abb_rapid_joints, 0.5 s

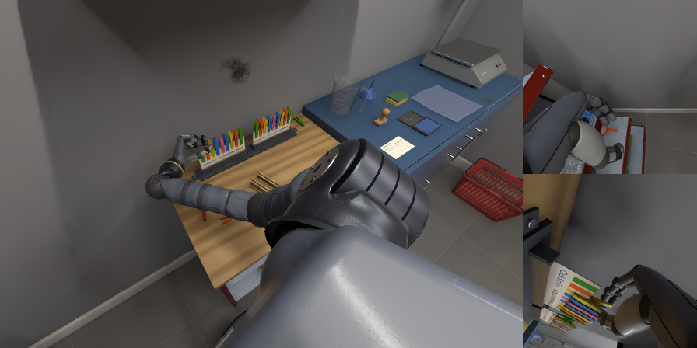R joints 25 14 -24 72 -66 -94 5, 539 -432 134, -40 -91 -8, 91 -41 6, 16, tips 15 29 125, 24 59 126, 7 61 125, -10 43 56, -22 42 51. L joints 53 67 -55 111 49 -71 53, 551 350 211, 0 0 -100, -98 -19 0, 36, tips 15 -21 124, 24 -72 125, 6 -73 125, -10 -40 66, -21 -39 60. Torso joints 809. Base. Head -58 52. Camera 90 -64 664, 33 -53 -79, -85 -53 0
T_ROB_R: MoveAbsJ [24.8,14.2,-23.9,72.1,-66.3,-94.1,5.0], vmax, fine, tool0;
T_ROB_R: g_MoveTo 16.1;
T_ROB_R: Set_thumb [15.0,28.9,124.9];
T_ROB_R: Set_index [23.9,58.8,125.9];
T_ROB_R: Set_middle [6.8,61.4,125.1];
T_ROB_R: Set_ring [-10.1,43.3,55.9];
T_ROB_R: Set_little [-21.9,41.9,50.6];
T_ROB_L: MoveAbsJ [53.1,67.2,-55.0,110.7,48.5,-71.3,53.4], vmax, fine, tool0;
T_ROB_L: g_MoveTo 36.4;
T_ROB_L: Set_thumb [15.2,-21.1,123.9];
T_ROB_L: Set_index [23.7,-72.4,125.1];
T_ROB_L: Set_middle [6.4,-72.6,125.1];
T_ROB_L: Set_ring [-9.9,-40.4,66.1];
T_ROB_L: Set_little [-21.1,-39.5,59.7];
Set_torso [809.3];
Set_base [0.0,0.0,0.0];
Set_head [-58.2,51.7];

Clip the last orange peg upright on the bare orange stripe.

T_ROB_R: MoveAbsJ [23.2,12.4,-25.7,83.2,-65.9,-95.7,-2.1], vmax, fine, tool0;
T_ROB_R: g_MoveTo 37.9;
T_ROB_R: Set_thumb [15.0,19.8,124.8];
T_ROB_R: Set_index [23.9,72.5,125.8];
T_ROB_R: Set_middle [6.8,72.2,125.1];
T_ROB_R: Set_ring [-10.1,41.7,61.1];
T_ROB_R: Set_little [-21.4,39.7,55.2];
T_ROB_L: MoveAbsJ [53.2,67.2,-55.0,110.9,48.4,-71.5,53.5], vmax, fine, tool0;
T_ROB_L: g_MoveTo 36.2;
T_ROB_L: Set_thumb [15.3,-20.6,123.9];
T_ROB_L: Set_index [23.7,-72.3,125.0];
T_ROB_L: Set_middle [6.3,-72.7,125.1];
T_ROB_L: Set_ring [-10.0,-40.5,65.7];
T_ROB_L: Set_little [-20.7,-39.5,59.7];
